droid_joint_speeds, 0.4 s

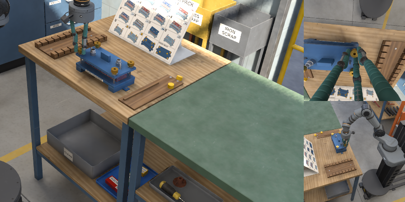R joints 62 -43 29 116 -11 41 -77, 449 -246 963, 0 0 -100, -74 67 0, 26. Torso joints 818. Base. Camera -559 -1476 1812, 64 52 -57, 68 -73 10

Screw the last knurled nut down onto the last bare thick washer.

[-0.07, 0.09, -0.02, 0.06, 0.01, -0.06, 2.21, 0.87, 0.001, 0.000, 0.000, 0.000]
